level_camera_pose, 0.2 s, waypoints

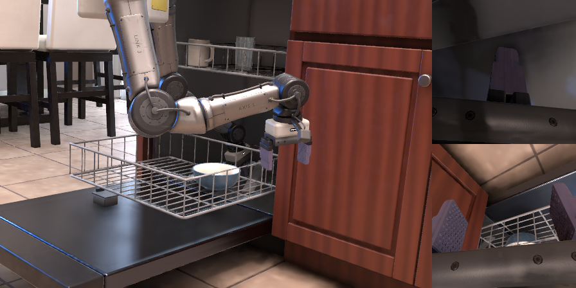R 187 307 1304, 4 99 11, -90 8 -43, 94. L 132 536 2039, 27 94 21, -62 34 -70, 0. Base. Camera 713, 1 21 98, 100 -6 0
R547577576504599511410508457094 L533634760527594521438534430000 B500500500

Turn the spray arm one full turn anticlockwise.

L534634753522596517436528428000
